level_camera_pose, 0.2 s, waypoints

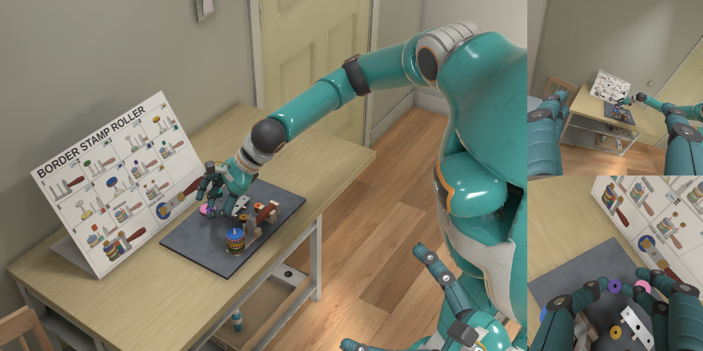R -166 912 1041, -60 80 0, -32 -23 92, 25, tips 0 -17 145, 12 36 146, -12 13 146. L 124 602 501, -69 7 72, 63 -43 65, 126, tips 0 75 145, 12 -74 147, -12 -74 147. Base. Camera 993, -3 62 78, 100 5 0
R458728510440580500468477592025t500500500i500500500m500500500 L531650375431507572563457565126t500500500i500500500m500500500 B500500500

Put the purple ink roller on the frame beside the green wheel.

R465726507443580484445477580010t500502499i500499500m500497499
